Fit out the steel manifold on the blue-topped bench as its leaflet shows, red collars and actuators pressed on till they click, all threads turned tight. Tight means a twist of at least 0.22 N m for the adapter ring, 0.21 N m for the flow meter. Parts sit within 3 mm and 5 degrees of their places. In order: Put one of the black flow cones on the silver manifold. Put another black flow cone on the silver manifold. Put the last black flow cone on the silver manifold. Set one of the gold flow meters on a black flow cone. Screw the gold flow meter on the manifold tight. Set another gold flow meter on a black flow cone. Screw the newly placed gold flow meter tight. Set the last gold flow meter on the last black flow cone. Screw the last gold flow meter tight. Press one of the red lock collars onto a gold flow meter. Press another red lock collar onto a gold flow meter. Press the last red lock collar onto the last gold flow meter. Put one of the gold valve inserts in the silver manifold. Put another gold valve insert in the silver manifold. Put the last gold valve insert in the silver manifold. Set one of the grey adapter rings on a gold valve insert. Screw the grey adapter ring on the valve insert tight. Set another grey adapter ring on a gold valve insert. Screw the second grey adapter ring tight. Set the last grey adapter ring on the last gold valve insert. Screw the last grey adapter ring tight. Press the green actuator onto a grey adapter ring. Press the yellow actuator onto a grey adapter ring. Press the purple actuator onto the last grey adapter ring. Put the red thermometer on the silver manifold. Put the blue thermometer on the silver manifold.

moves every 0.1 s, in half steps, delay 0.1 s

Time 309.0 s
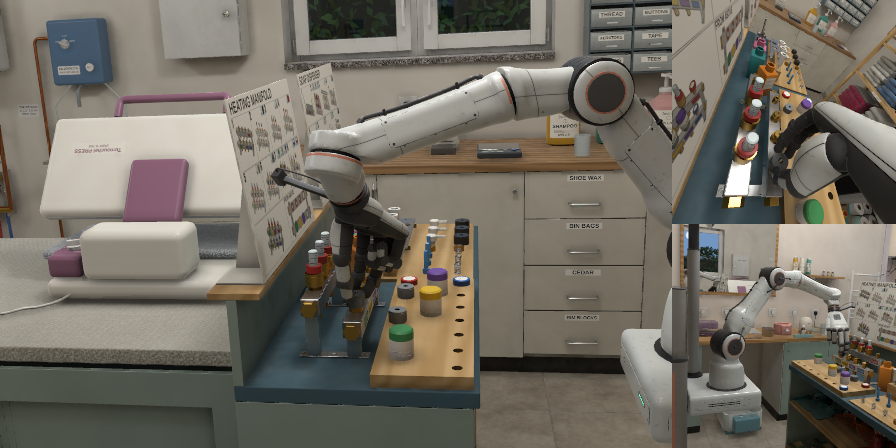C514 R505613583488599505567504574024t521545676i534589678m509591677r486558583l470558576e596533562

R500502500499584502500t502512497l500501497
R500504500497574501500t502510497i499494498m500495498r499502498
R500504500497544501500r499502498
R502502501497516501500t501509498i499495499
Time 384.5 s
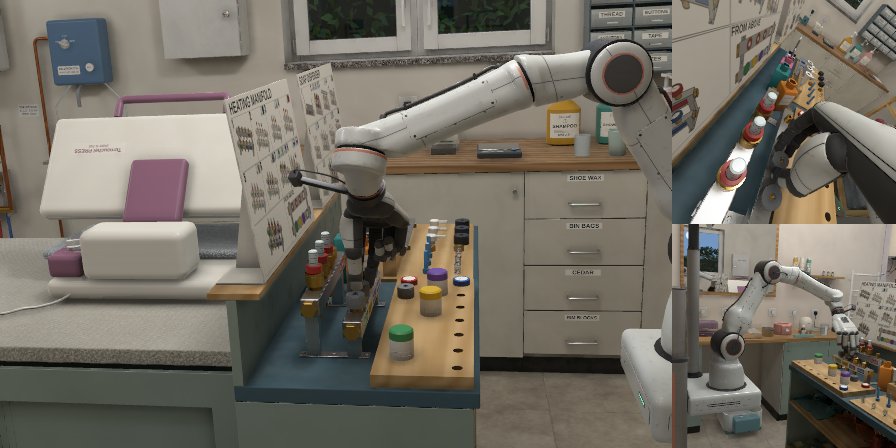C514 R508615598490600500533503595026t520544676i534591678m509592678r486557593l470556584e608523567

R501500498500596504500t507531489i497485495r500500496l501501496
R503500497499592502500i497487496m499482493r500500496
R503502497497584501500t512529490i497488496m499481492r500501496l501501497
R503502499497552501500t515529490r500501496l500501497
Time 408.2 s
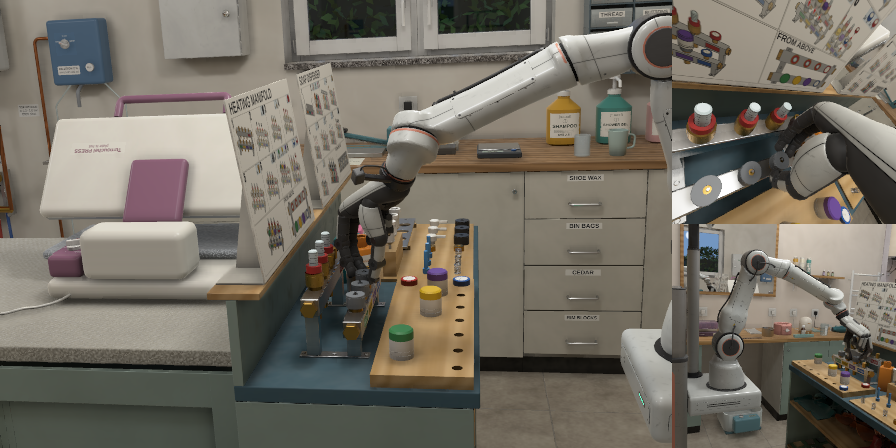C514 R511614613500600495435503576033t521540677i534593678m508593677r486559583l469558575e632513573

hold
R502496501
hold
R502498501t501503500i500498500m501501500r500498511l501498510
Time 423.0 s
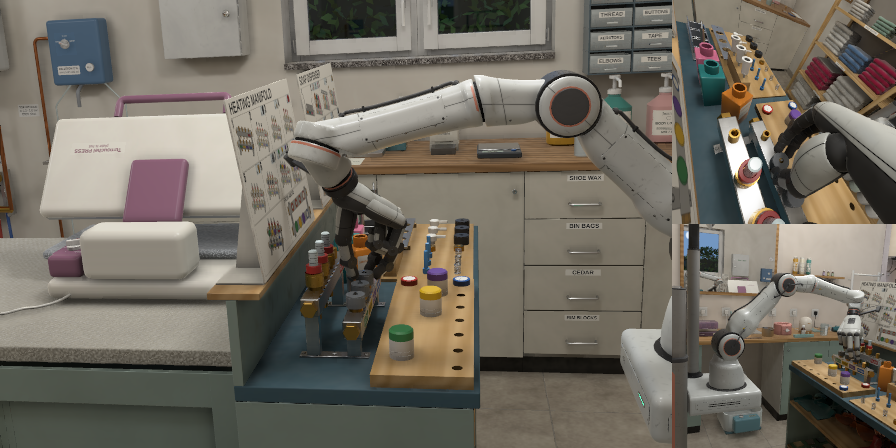C514 R510614613489599510591505542025t521544676i533589678m509592677r486559580l469559573e590539577

Rt501509498r500502499
Rt502510498m500495499
R502502501498500499500
Rt502509498
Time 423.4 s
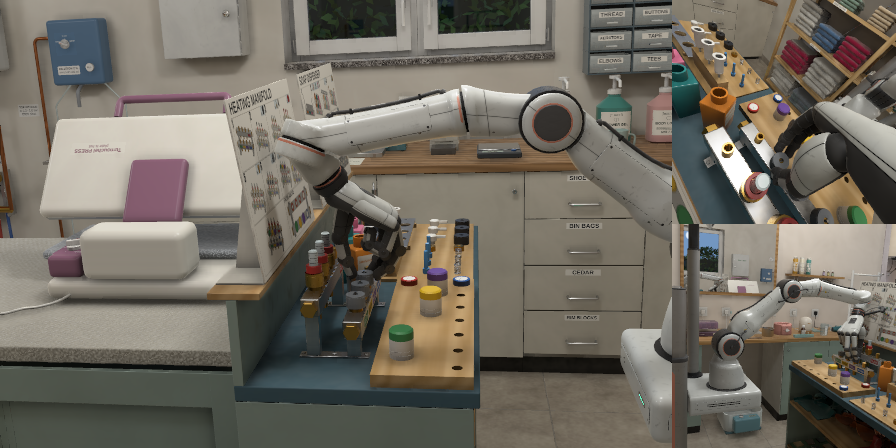C514 R510614613491599511595506531026t521544676i534589678m509592677r486561579l469560572e588541577

Rt501508498i499496499m500496499
Rt501505498i500497499m500498499
Rt500502500i500499500m500499500
R500500500500494500500t500499500i500501500m500501500
R502500501500468500500t500499500m500501500
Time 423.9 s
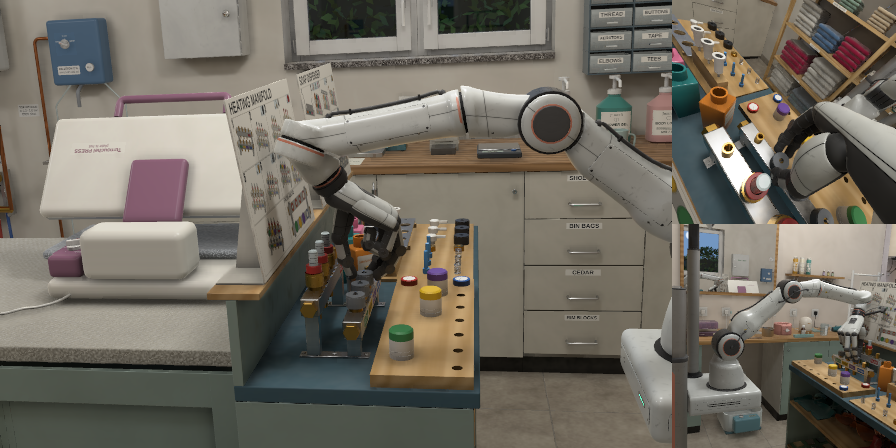C514 R510614613491599510595505532027t521543676i534590678m509592677r486561579l469560572e588541577

R504500500500440500500t500498500i500502500m500502500
R504498500501426498500t500498500i500502500m500502500
R504496500499420497500
R502496501500416496500m500499500
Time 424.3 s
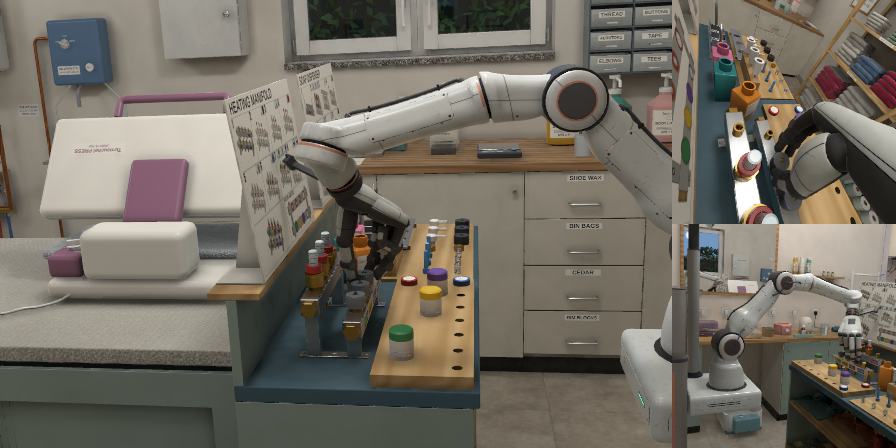C514 R510615613489599504566504575032t521540676i534592678m509595678r486561579l469560572e600529573

R502494501500416496500t500499500i500502500r500499502l500499502
R502494501502414496500i500501500m500499500r500497508l501497508
R504494502502414496500r500498506l501498505
R504496502502416494500r500499503
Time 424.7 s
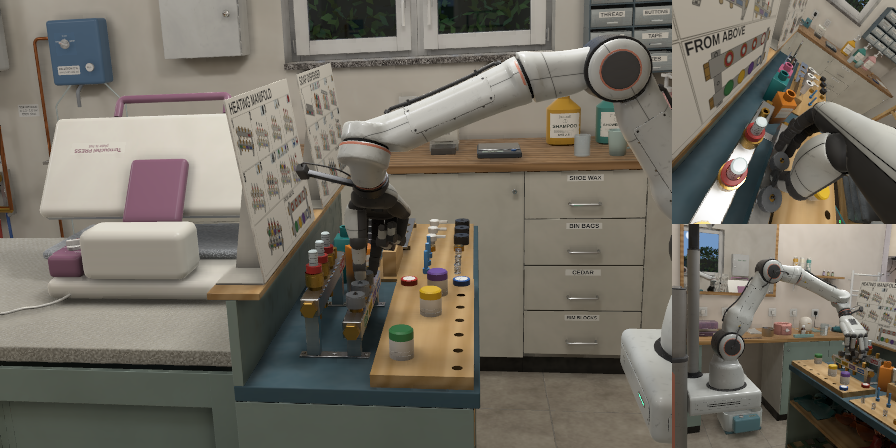C514 R510614613493600498515503599033t521540676i534594678m509594677r486559585l469557577e612521572

R502496501502416496500r500500503l500500502
R503496499501418498500t501499500
R504494502501422503500
R504496502501434503500r500500503l501500502
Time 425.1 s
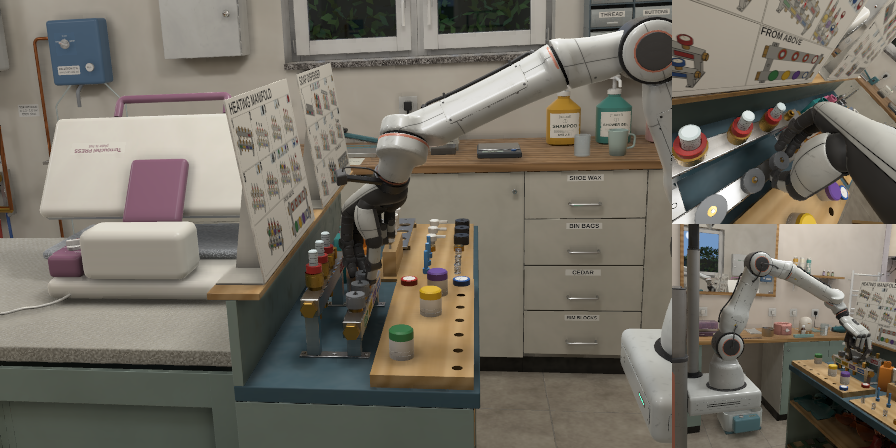C514 R511615613499600496448503586034t521539676i534594678m509594678r486559588l469557580e629514573

R504496502499446502500l501500502
R502496501498468504500l501500502
R501496503r500499502l500499502
hold
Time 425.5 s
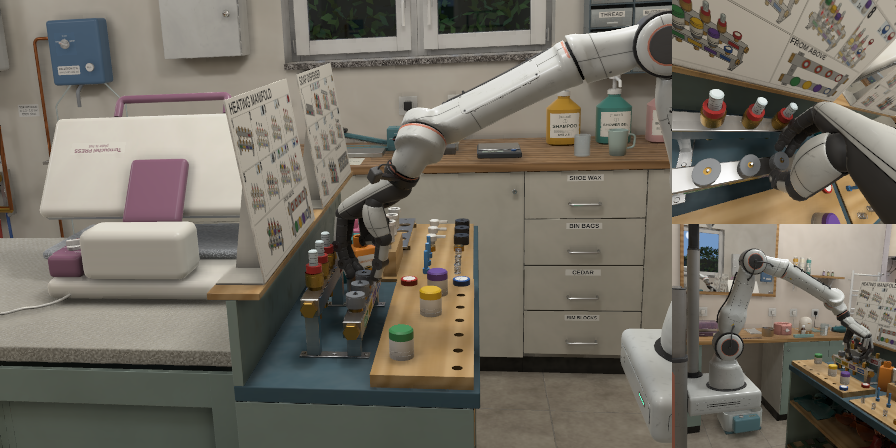C514 R511614613500600495428503569034t521539676i534594678m509594678r486559591l469557582e633513574

Rr500499501
Rt500502500i500496499m500498500r500499502l501500502
Rt500504500m500496500
R502498501500506500500i500496500m500496500l501500501
R503498499500524500500t500501500i499500500m500499500
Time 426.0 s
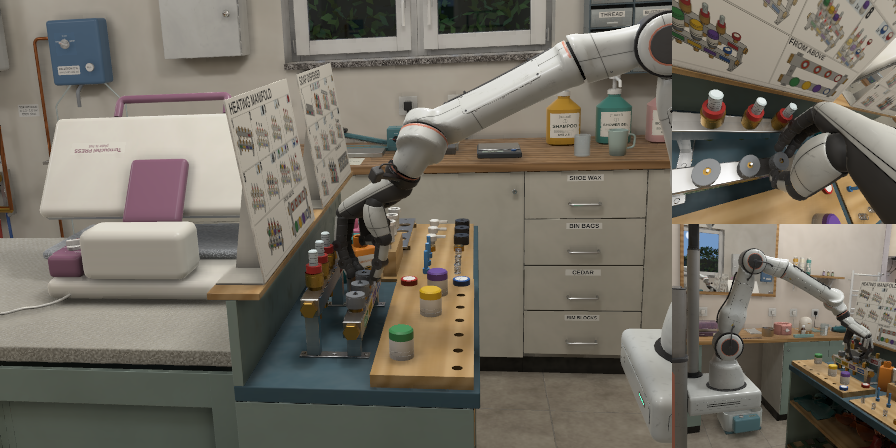C514 R511614613499600495429503570029t522541676i534591678m509592678r486557594l470556585e633513574

R503498499500546500500t501507498i499497499m500497498r500500497l500500498
R503500499500562500500t501515496i499493498m500493497r500500496l501500496
R502500501500574500500t501516496i499492498m500492497r500500496
R502498501499580502500t501517495i499490497m500491497r500500496l501501496
